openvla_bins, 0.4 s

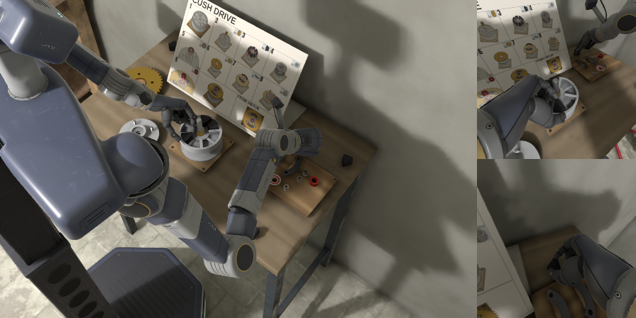R 183 -60 1454, -5 4 100, 99 -10 5, 12, tips 15 28 124, 15 66 125, 6 44 68, -9 40 61, -21 40 55. L -149 -74 1414, 32 83 46, -79 50 -34, 21, tips 15 -22 124, 15 -71 125, 6 -44 67, -10 -41 59, -22 -40 54. Base. Camera 1226, 0 -56 -83

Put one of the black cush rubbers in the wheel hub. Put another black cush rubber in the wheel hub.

80 151 83 128 100 87 0 128 128 128 128 128 128 128 128 125 128 128 127 128 128 126 123 99 107 128 133 138 56 128 128 128 128 128 128 128 128 131 128 129 130 128 128 130 128 128 128
